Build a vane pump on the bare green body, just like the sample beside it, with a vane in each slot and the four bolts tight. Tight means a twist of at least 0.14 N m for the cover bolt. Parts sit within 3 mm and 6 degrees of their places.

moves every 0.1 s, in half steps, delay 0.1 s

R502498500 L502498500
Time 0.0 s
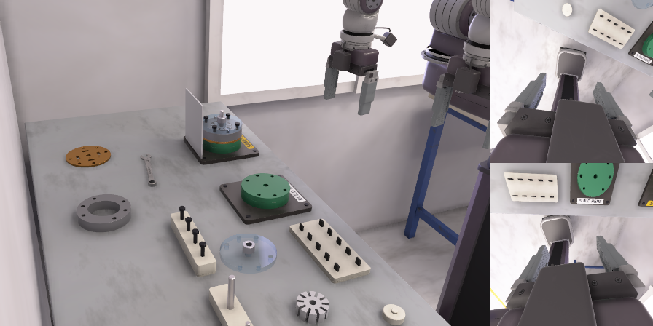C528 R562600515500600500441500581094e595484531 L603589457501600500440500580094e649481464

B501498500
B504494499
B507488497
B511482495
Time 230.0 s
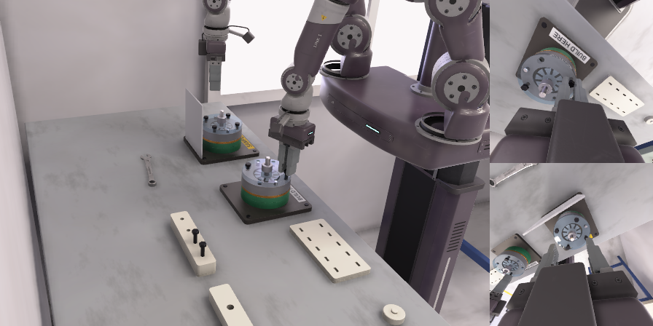C528 R486619587500600500492500600056e531509580 L535645515500600500571501430012e562524505

L504500499500592500500
L504500499498578500500
L504500499500560500500
L504500499500542500510
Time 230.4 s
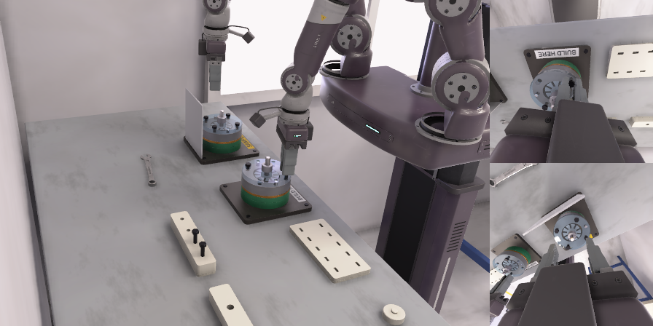C528 R486619587500600500492500600056e531509580 L535645515500600500511500401012e562524505

L504500499500522500508
hold
hold
L502498500500496502500
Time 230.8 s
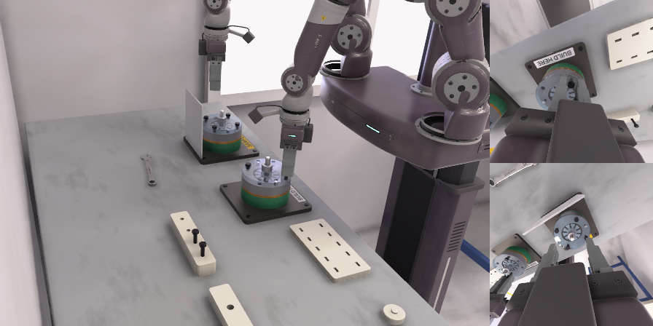C528 R486619588500600500492500600056e531509580 L535645515500600500490500400020e562524505

L502498500500484502500
L502498500500466500500
L502498500502440500500
L502498500502418500500
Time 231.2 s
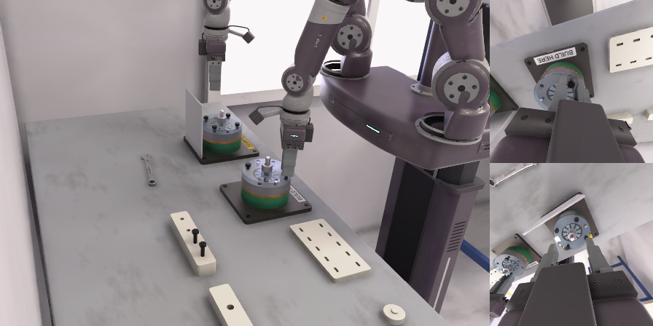C528 R486619587500600500492500600056e531509580 L535645515500600500503500400020e562524505

L502498498500402500500
L502498498500394498500
L504498499502392500500
L502498500502392500500
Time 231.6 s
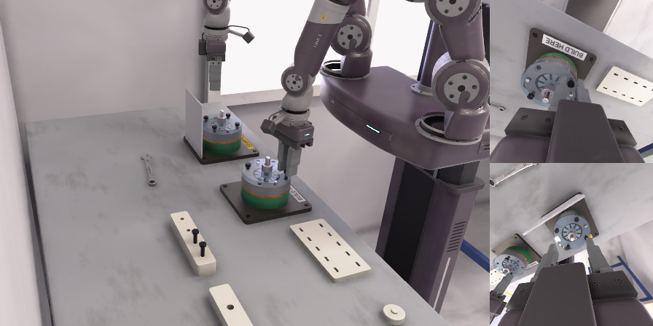C528 R486619587500600500492500600056e531509580 L535645515500600500567500426020e562524505

L502498500502390500500
L502500500500392500500
L504500499500392500500
L504498499502390500500
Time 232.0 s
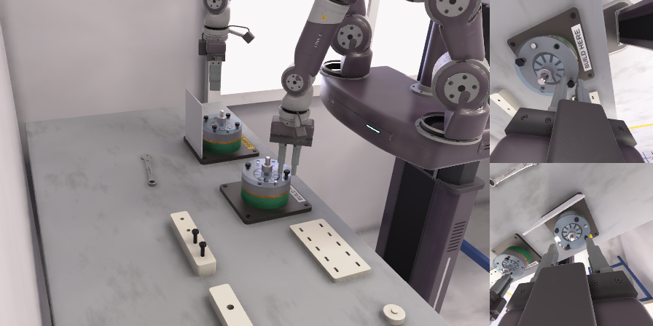C528 R486619587500600500492500600056e531509580 L535645515499600500600501498020e562524505

L504498497502390500500
L502498498502390498500
L502498500502392498500
L502500500502388500500
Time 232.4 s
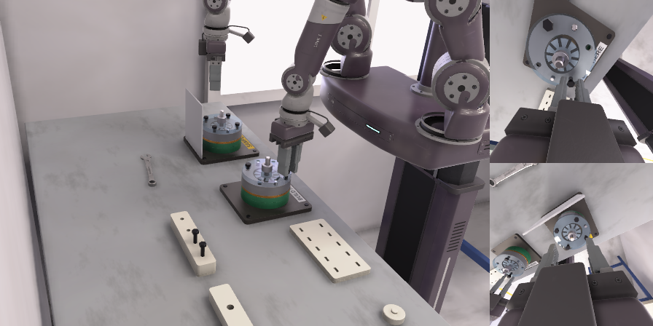C528 R486619587500600500492500600056e531509580 L535645515500600500570500572020e562524505

L502500500502390500500
L504498499502392500500
L504498499500390500500
L504498499500390500500
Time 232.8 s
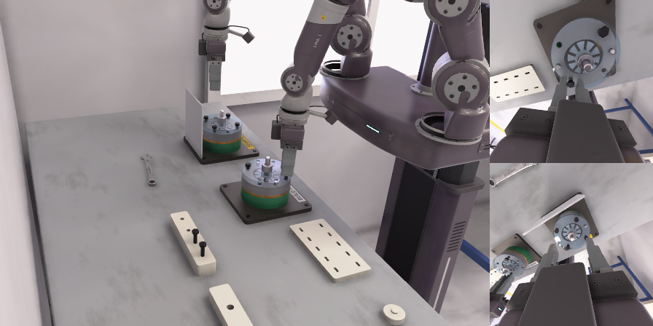C528 R486619588500600500492500600056e531509580 L535645515500600501494499600020e562524505

L502498500502388500500
L502498498502390500500
L502500498502390500500
L504500499502390500500
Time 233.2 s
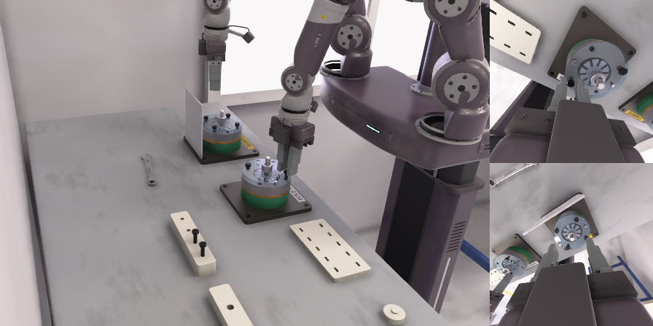C528 R486619588500600500492500600056e531509580 L535645515500600500422500563020e562524505

L504498499502390500500
L502498500500396500500
L502498500500414500500
L502498500500438500500
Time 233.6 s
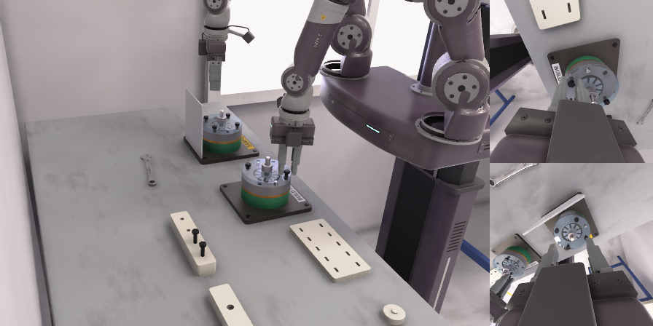C528 R486619587500600500492500600056e531509580 L535645515500600500401500487020e562524505

L502498500500466500500
hold
hold
L502498498500500502480
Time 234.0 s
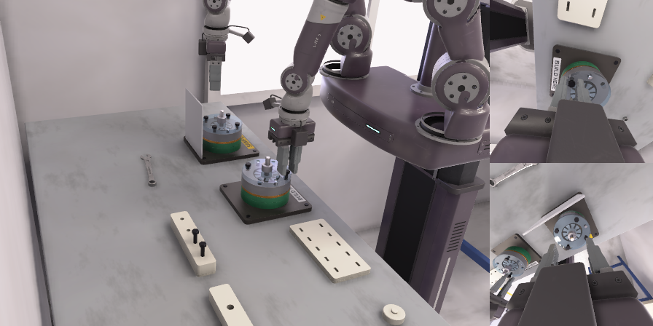C528 R486619587500600500492500600056e531509580 L535645515500600500409500458020e562524505

hold
hold
L504500499
L504500499500504500500
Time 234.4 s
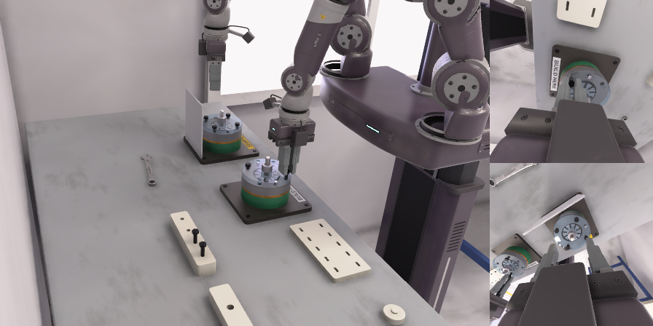C528 R486619588500600500492500600056e531509580 L535645515500600500409500458012e562524505

L504500499500524500500
L504500499500548500500
L504500499500574500500
L504500499500592500500
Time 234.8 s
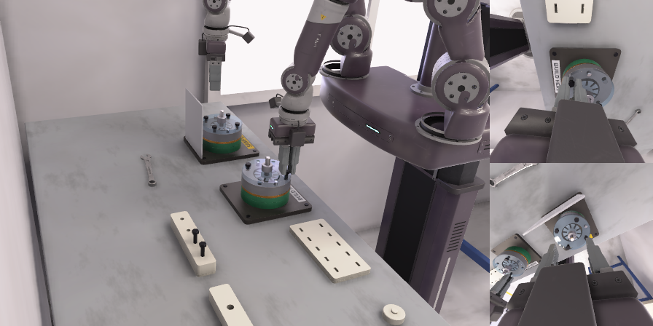C528 R486619587500600500492500600056e531509580 L535645515500600500402500482012e562524505

L504500499498600500500
L504500499498602500500
L504500499500602500500
L504500499500604500500
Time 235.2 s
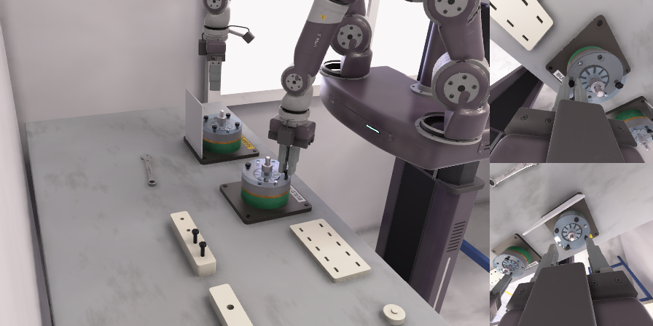C528 R486619587500600500492500600056e531509580 L535645515500600500416499554012e562524505

L504500499498602500500
L504500499498602500500
L504500499498602500500
L502500500498604500500
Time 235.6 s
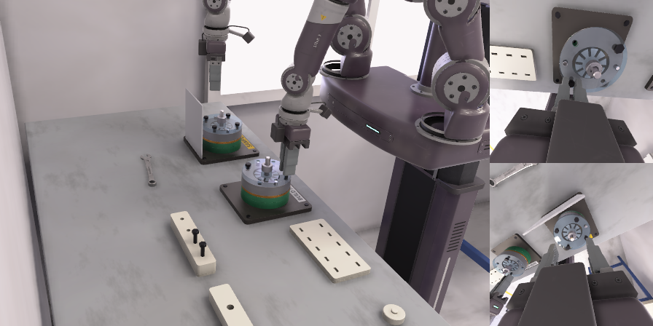C528 R486619587500600500492500600056e531509580 L535645515500600501477499597012e562524505

L502500500498604500500
L502500500500602500500
L502500500500602500500
L502500500498602502500
